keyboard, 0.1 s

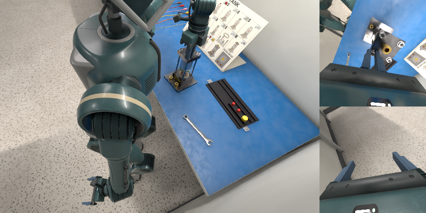R -314 1090 123, -82 57 0, 1 0 100, 110. L 166 475 575, 0 100 0, 70 0 71, 12. Base. Camera 1568, 7 84 55, 100 -9 0

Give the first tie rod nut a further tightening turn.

L> z15
